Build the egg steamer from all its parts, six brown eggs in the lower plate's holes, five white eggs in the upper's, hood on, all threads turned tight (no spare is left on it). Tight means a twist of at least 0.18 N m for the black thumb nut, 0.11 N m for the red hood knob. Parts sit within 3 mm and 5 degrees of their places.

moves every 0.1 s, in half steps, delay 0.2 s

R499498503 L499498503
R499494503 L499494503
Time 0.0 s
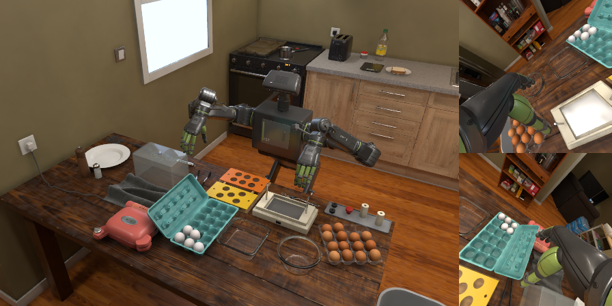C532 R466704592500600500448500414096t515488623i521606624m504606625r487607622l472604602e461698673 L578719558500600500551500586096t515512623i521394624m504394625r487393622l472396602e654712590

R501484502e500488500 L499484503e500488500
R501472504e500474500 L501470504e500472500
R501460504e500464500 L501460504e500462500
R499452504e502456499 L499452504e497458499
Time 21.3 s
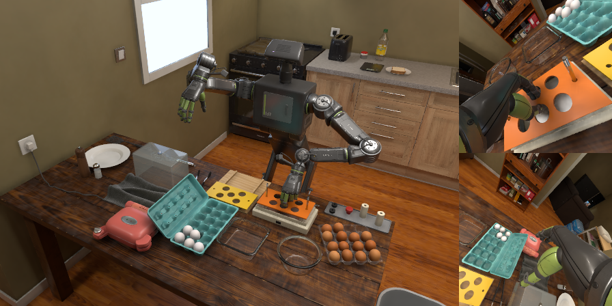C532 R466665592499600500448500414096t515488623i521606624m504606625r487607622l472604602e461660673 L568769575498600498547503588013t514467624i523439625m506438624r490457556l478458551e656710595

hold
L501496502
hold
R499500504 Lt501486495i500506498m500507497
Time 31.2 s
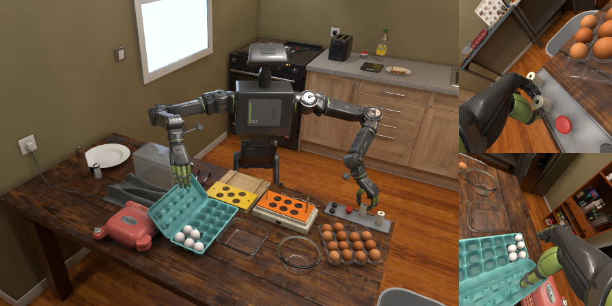C532 R456717553500600500529500404096t515488623i521606624m504606625r487607622l472604602e417690642 L659772576500600500422500563024t515476624i524436626m506438625r490460566l478460559e676698655

Li498508498r500500497
Li498509497m500505498r500500497l500500498
Lt502487497l500500498
Lt503486497r500500497l500499498
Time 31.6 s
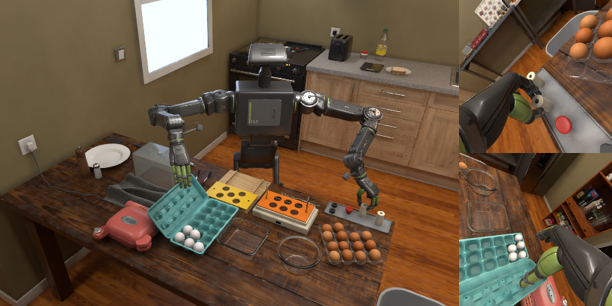C532 R456717553500600500529500404096t515488623i521606624m504606625r487607622l472604602e417690642 L659772576500600500422500563023t514475624i524436626m507438625r490460562l479460556e676698655

L501486502l500499498
L498472501m499505498r500499497l500499498
L488448502t502485496i499509497l500499498
L472432505r500499498l500499498
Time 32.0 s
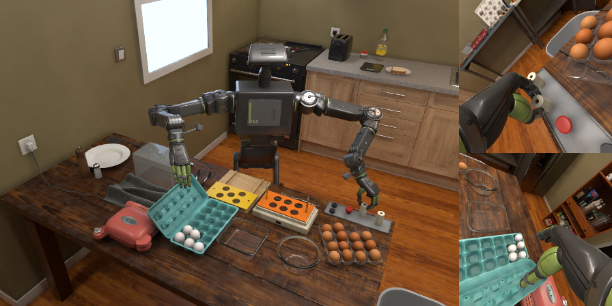C532 R456717553500600500529500404096t515488623i521606624m504606625r487607622l472604602e417690642 L659769576500600500423500563023t515475624i524436626m507438625r490460559l479459553e676697656

L442438510500502500500t502484496i498510497
L412456514i498511497m500505498r499499499
L398466512500504500500t503483496m500506498r499499499e483516451
L396470513e477516440
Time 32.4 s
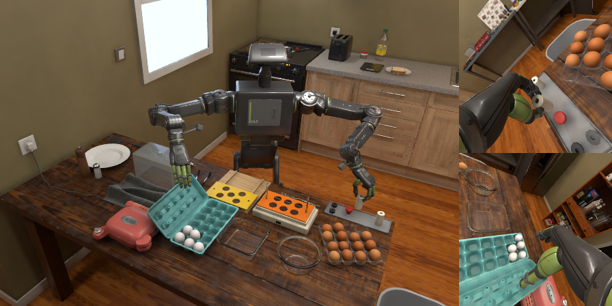C532 R456717553500600500529500404096t515488623i521606624m504606625r487607622l472604602e417690642 L647757577500600499423500564022t515474624i524436626m506438625r490459557l478458551e675696653

L396470513500504500500r500499499
L399472514
L399472514501504502500
L397470514e447520419
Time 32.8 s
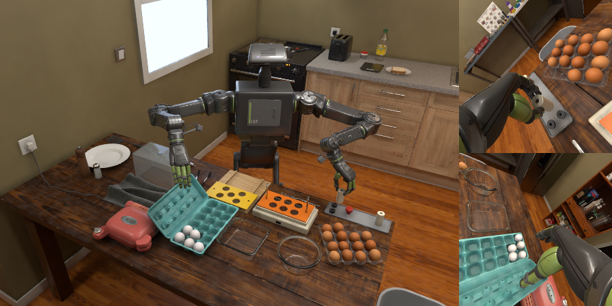C532 R456717553500600500529500404096t515488623i521606624m504606625r487607622l472604602e417690642 L625751579500600499425501566022t515474624i524436626m506438625r490457556l478458551e670701640

L399470514502504499500e438500412
L399472514i498512496e432474407
L396470513500504500500e426446407
L399470514e415430413
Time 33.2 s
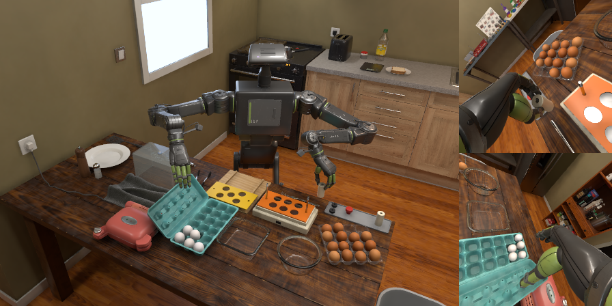C532 R456717553500600500529500404096t515488623i521606624m504606625r487607622l472604602e417690642 L603745582500600500426500568022t515474624i524436626m506438625r490457556l478458551e657701621

L401470515500504500500e408430424
L400470516e402432432
L399470514501504502500e393428446
L399472514e391420459
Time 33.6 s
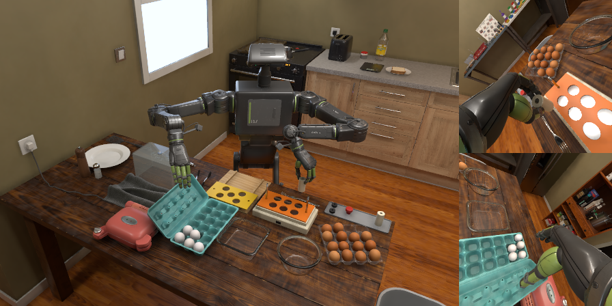C532 R456717553500600500529500404096t515488623i521606624m504606625r487607622l472604602e417690642 L580739584500600499428501569022t515475624i524436626m506438625r490457556l478458551e637686604

L401472515503504501500e392420474
L401470515e390420487
L407472513500504500500e394426499
L422478512e412438507
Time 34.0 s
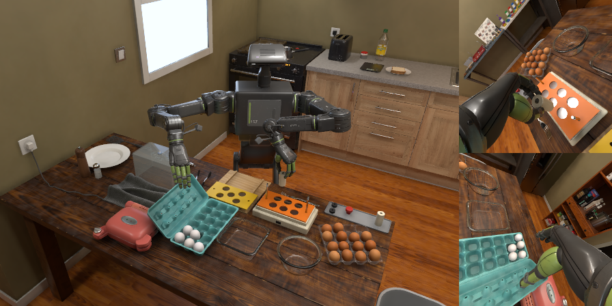C532 R456717553500600500529500404096t515488623i521606624m504606625r487607622l472604602e417690642 L558733587500600500430500571022t515475624i524436626m506438625r490457556l478458551e613669597

L452496508e441464508
L482512504e472488503
Le492498501
L503502501
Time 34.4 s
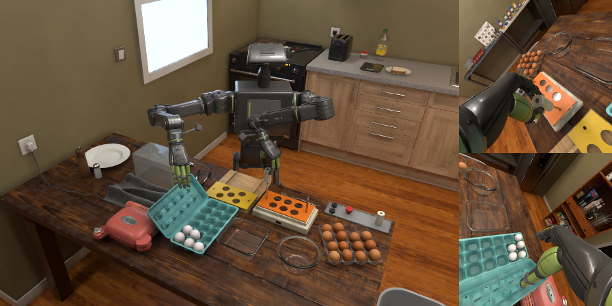C532 R456717553500600500529500404096t515488623i521606624m504606625r487607622l472604602e417690641 L546733588501600500431501572022t515475624i524436626m506438625r490457556l478458551e599660598

hold
hold
hold
hold
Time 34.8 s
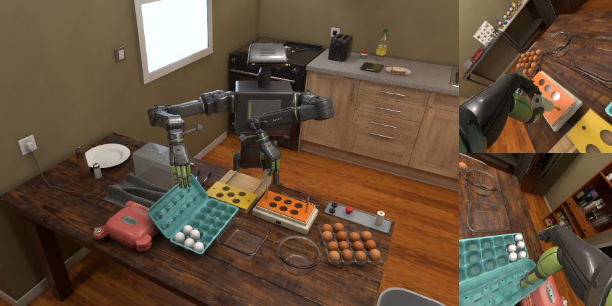C532 R456717553500600500529500404096t515488623i521606624m504606625r487607622l472604602e417690641 L546733588500600500431500572022t515475624i524436626m506438625r490457556l478458551e599660598

L505498502i497513496m500504498
hold
L505498502
hold
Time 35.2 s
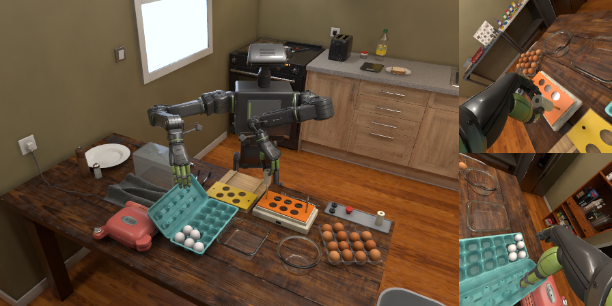C532 R456717553500600500529500404096t515488623i521606624m504606625r487607622l472604602e417690642 L546733588500600500431500572022t515475624i523436626m506438625r490457556l478458551e599660598

hold
L504502501499500503500
L506506498498500505500
L506510498498500505500
L504514501
